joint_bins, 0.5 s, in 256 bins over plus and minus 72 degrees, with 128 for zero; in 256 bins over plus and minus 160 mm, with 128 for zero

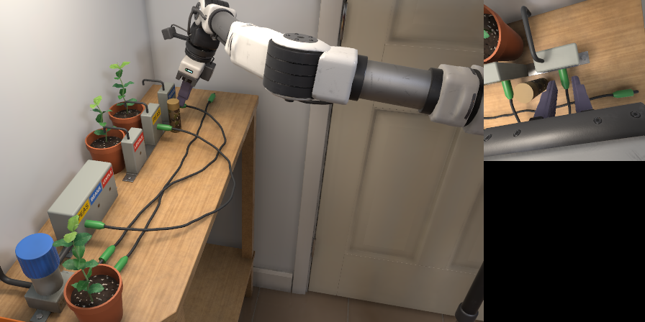R joints -4 96 100 67 100 74 -64, 882 -302 61, 36 2 -93, -2 -100 -3, 25. Torso joints 634. Camera 563 657 626, 14 -78 -60, -98 -18 0

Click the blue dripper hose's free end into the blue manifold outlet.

109 142 118 148 116 145 99 57 128
